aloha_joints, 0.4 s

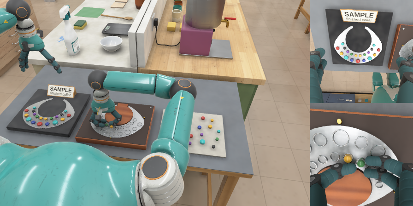R joints 116 37 -71 106 94 -93 -2, 415 31 34, 0 0 -100, -12 99 0, 12, tips 0 -17 129, 12 14 131, -12 11 130. L joints 141 84 -88 92 -66 105 -50, 500 304 231, 0 0 -100, 0 -100 0, 126, tips 0 75 145, 12 -74 147, -12 -74 147. Torso joints 372. Base. Camera -206 -265 757, 73 11 -67, 15 -99 0
[2.467, 1.462, -1.528, 1.604, -1.145, 1.837, -0.866, 1.00, 0.000, 0.075, 0.145, 0.012, -0.074, 0.147, -0.012, -0.074, 0.147, 2.028, 0.640, -1.239, 1.855, 1.634, -1.618, -0.034, 0.10, 0.000, -0.017, 0.129, 0.012, 0.014, 0.131, -0.012, 0.011, 0.130, 0.372, 0.000, 0.000, 0.000]

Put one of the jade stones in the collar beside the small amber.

[2.467, 1.462, -1.528, 1.604, -1.146, 1.837, -0.867, 1.00, 0.000, 0.075, 0.145, 0.012, -0.074, 0.147, -0.012, -0.074, 0.147, 2.046, 0.632, -1.226, 1.846, 1.652, -1.633, -0.028, 0.10, 0.000, -0.016, 0.129, 0.012, 0.014, 0.131, -0.012, 0.014, 0.130, 0.372, 0.000, 0.000, 0.000]
